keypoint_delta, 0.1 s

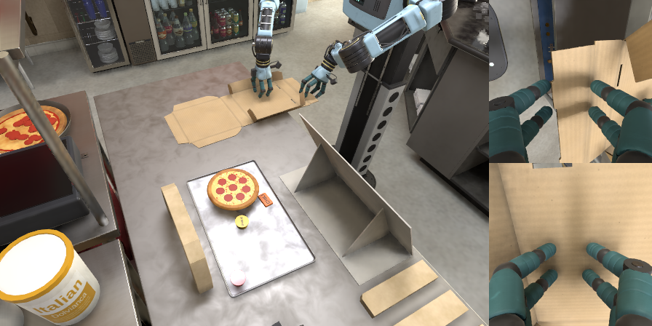R 79 793 1178, 0 100 0, 43 0 -90, 34, tips 18 -24 131, 19 26 131, -19 23 131, -19 -25 131. L 296 808 1179, -49 84 -23, -76 -54 -36, 45, tips 19 31 131, 19 -31 131, -19 -31 131, -19 31 131. Base. Camera 811, 0 73 68, 100 0 0

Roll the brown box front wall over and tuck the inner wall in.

R502509501501499495497499503t500503500i500500501m500501500r500500500 L476478487515515508512503507t500500500i500501500m500500500r500500500 B500500500
